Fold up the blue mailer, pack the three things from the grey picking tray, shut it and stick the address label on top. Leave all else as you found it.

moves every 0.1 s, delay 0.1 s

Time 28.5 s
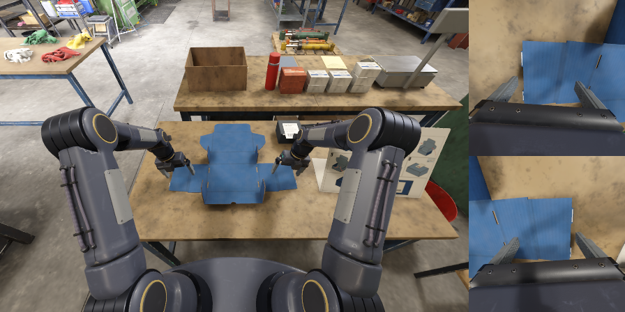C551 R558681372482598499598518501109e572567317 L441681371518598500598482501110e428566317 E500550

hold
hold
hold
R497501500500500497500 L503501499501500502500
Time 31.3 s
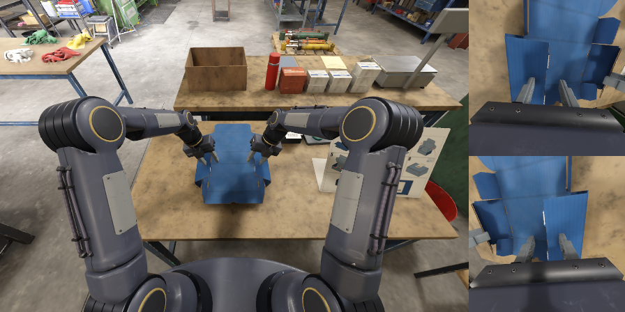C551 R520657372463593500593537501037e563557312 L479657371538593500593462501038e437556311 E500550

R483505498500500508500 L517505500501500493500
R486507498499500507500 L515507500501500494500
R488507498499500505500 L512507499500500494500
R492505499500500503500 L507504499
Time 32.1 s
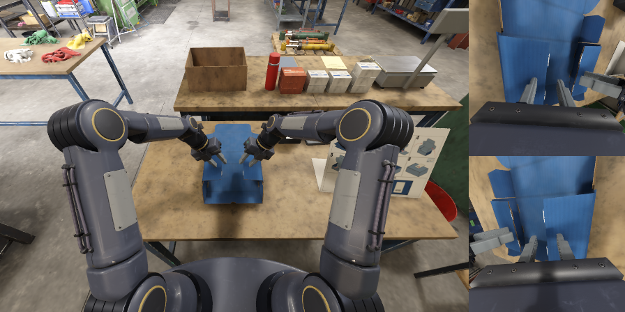C551 R512660372453588500588547501037e564561314 L486660371547588500588453501038e436560314 E500550

hold
R510491499500500496500 L490491499500500504500
R521481499500500492503 L480482498500500508500
R528474499500500490500 L473475498500500510500
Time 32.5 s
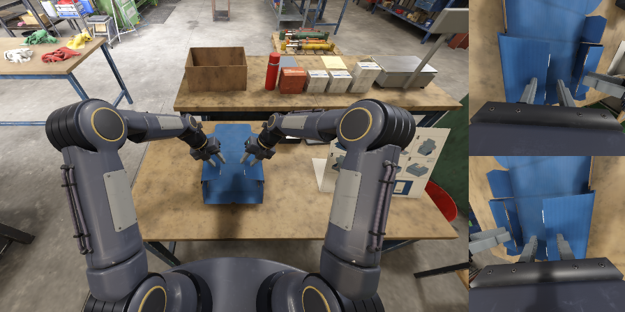C551 R517657372458591500591542501037e563558312 L482657371542591501591458501038e436557311 E500550

R528473499500500489500 L473475498500500510503
R519471500501499492500 L480472499500500508500
R509471501501496495514 L490471498501503506513
R502484501503483496500 L501481491503514506500
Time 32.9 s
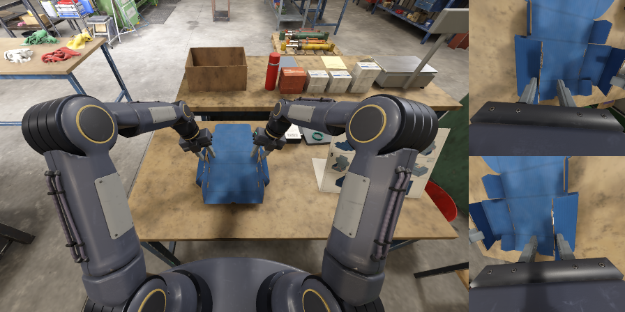C551 R525644372469595499595531505044e562552306 L474645371531595500595469498051e437551305 E500550

R498500501506470496526 L507496484506526507513
R496511502508461496500 L511506478508535508500
R496513503509457495512 L512510476509540509514
R496515503509456495500 L513512475509542510500
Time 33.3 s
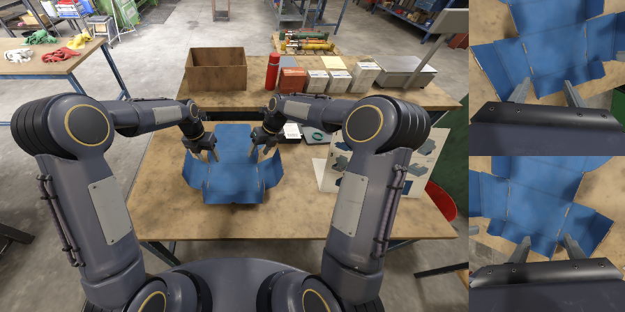C551 R523649373478597495578521558075e562556310 L479648362519598499584483448078e439549302 E500550

R496514503509457495512 L512512476509541510514
R497515503509456495500 L512512476510541510500
R496514503509457496509 L512511476510540510513
R496518503508461496500 L513512477509539509500
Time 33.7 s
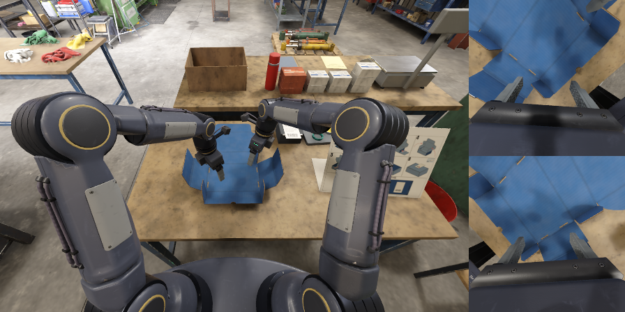C551 R522654375486599496537509592097e560560314 L483652354507600505548501413105e443546300 E500550

R496524502507466496503 L514514478509538509505
R497532500505476497500 L514521482510530508500
R497541497504485499500 L516529484510522506500
R497548494 L517538488510511503500
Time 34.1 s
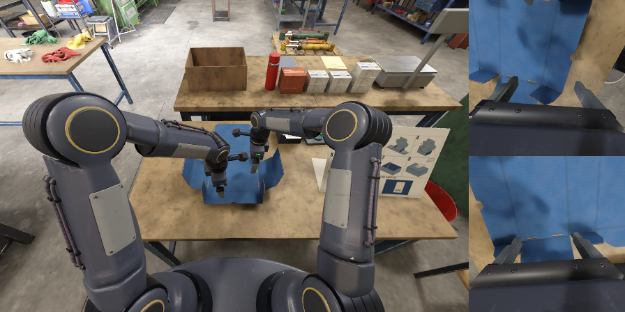C551 R521667375491600499500501600100e559566320 L489661346500599517504517402110e450546299 E500550

R498549494501498500500 L517541491509504501500
R499533495 L511528494506500500500
L504510497
R499499499
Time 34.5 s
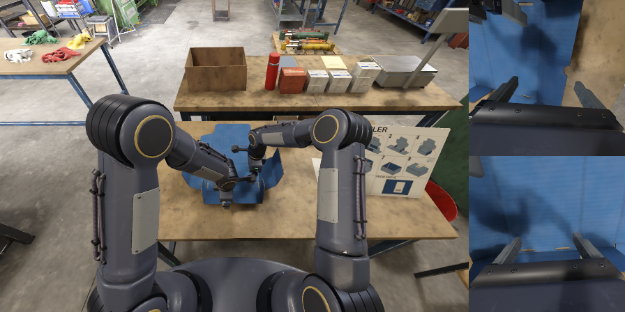C551 R520681374491600500498500600100e557572324 L493673344500597526501526403110e464549301 E500550

hold
hold
hold
R500506499500501500500 L500506501
R500512499 L500512502
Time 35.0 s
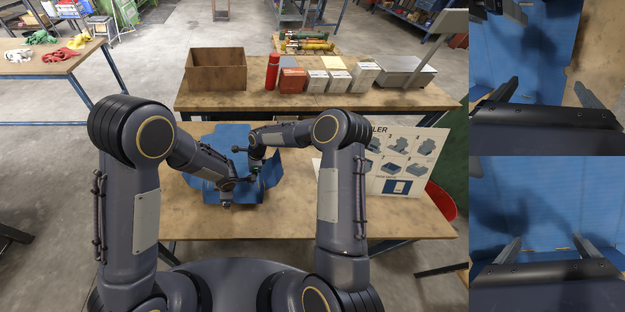C551 R520681374491600500499500600100e557572324 L493673344500597526501526403110e465549301 E500550

R500516499 L499516502500501500500
R500514500 L500513503
R500510499 L500507510
L499500517
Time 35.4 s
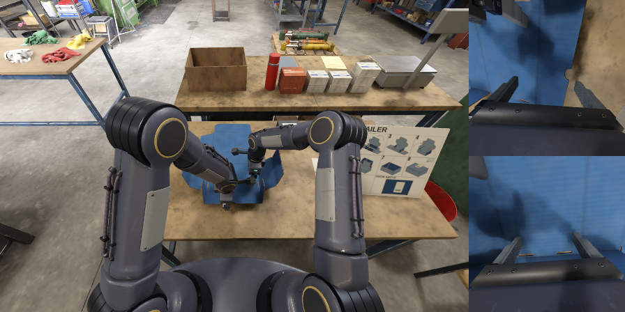C550 R520685375491600500499500600099e556575326 L494679347500597526500526403110e468553306 E500550

L499493519497500500500
L500488518494500500500
L500486520492500500500
L500488521490500500500
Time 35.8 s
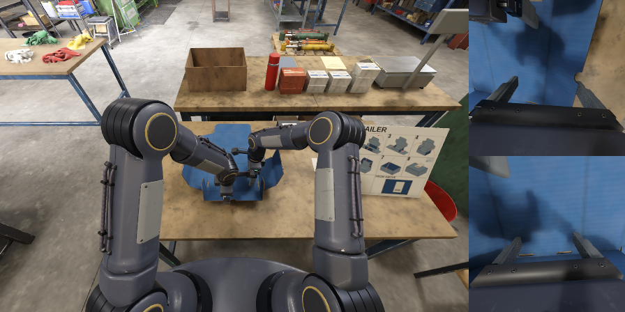C550 R520685375492600500500500600099e556575326 L493676353500598520500520402110e458556312 E500550

L499494521489500499500
L499501521490500499500
L500510518492500500500
L500518516494500500500
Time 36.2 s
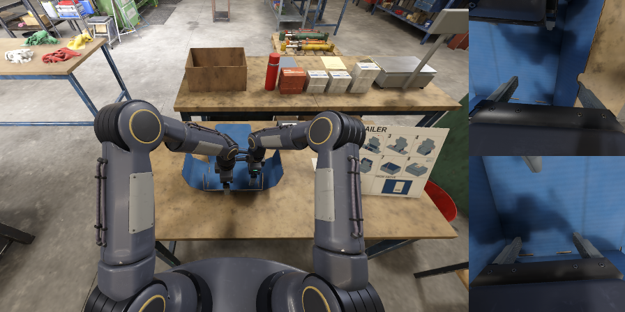C550 R520685375492600500500500600099e556575326 L493674361500600504500504400110e452564320 E500550

L500523512496500500500
L500523508498500500500
L500519504499500500500
L500514502499500500500
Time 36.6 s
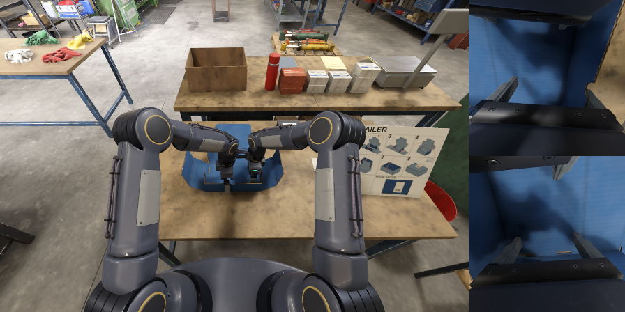C550 R520685375492600500500500600099e556574326 L493683365500600498500498400110e454572325 E500550

L500511500499500500500
L500510499498500500500
L500511498
hold
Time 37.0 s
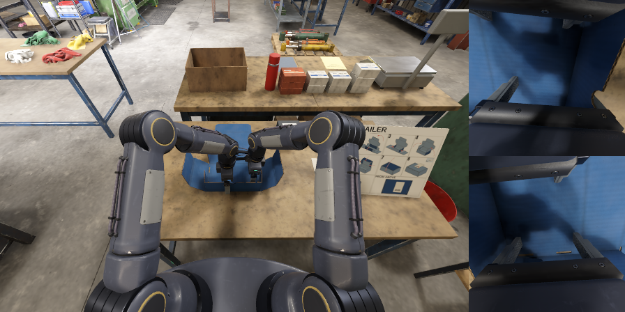C550 R520686375492600500500500600099e556575327 L493686366500600498500498400109e454573327 E500550

hold
L500510498496500500500
R500506498
R500490501
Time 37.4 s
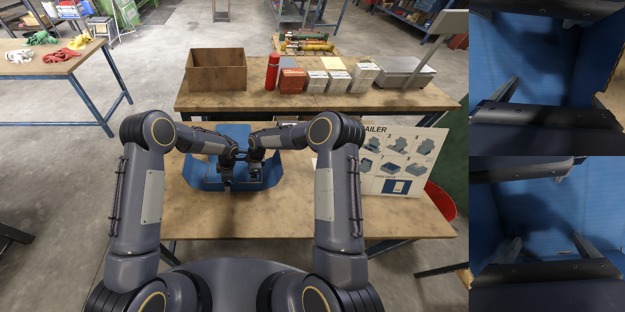C550 R520685375492600500500500600099e556575327 L494686366500600500500500400109e454573326 E500550

R501472506500500500500
R504457516500500498500
R508456524500500496497
R511464531500500495500
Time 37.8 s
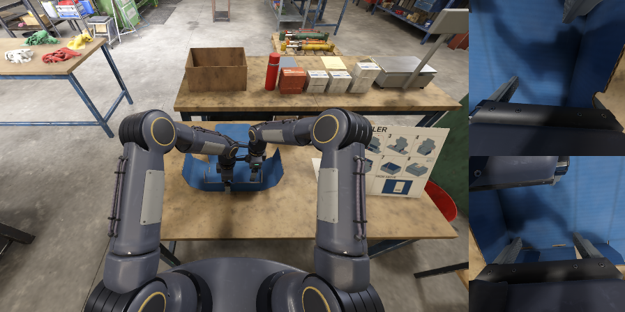C550 R521674379494600500500500600100e557570324 L494686366500600500500500400109e454573326 E500550

R514471536500500495500
R515485539500500496500
R515499539
R511515528
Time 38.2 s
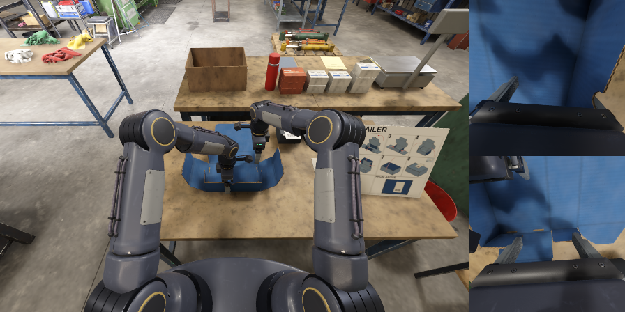C550 R527664394500600500500500600097e554578328 L494686366500600500501500400109e454573326 E500550

R507526516
R503534506
R501534500
R501519494
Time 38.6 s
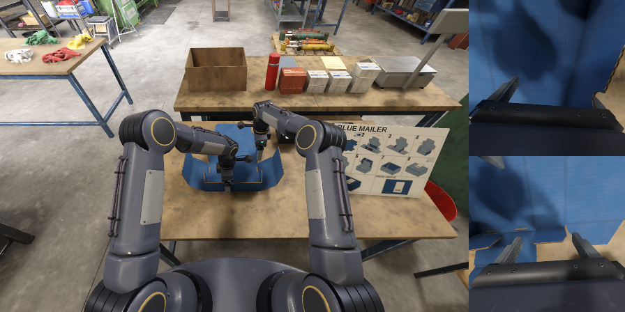C550 R530675400500600500500500600097e553587332 L494686366500600500501500400109e454573326 E500550

R501501490
R500488489
R499486488
R500485485
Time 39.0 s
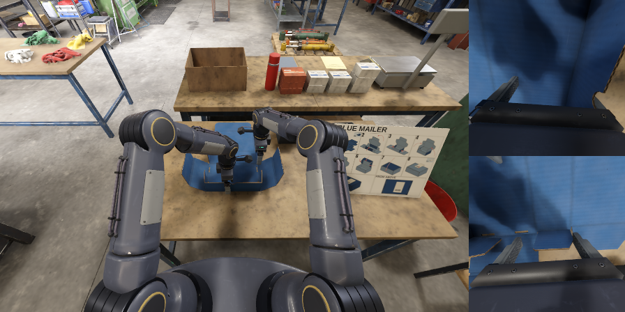C550 R530675397500600501500499600098e555582330 L494686366500600500501500400109e454573325 E500550

R500486482
R500487479
R500489476
R500491474
